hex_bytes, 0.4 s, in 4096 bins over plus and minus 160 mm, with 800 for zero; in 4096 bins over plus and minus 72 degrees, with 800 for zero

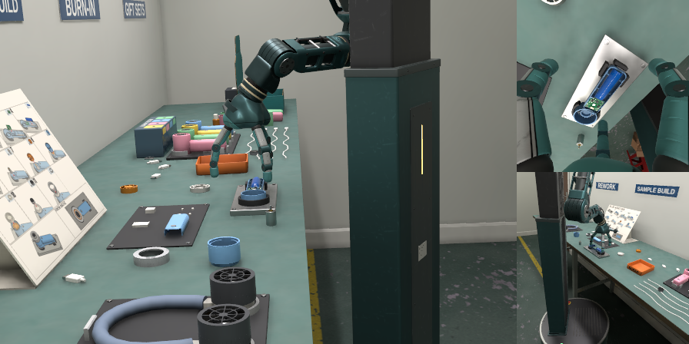R -36 316 1475, 0 100 0, 100 0 -3, 136, tips 0 -75 154, 67 38 154, -67 39 154. Base. Camera 379, -1 21 98, 100 5 0

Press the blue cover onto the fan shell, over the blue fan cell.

7F17F47EC80080080000380082F7FB7E27ED80181D7ED801800800800
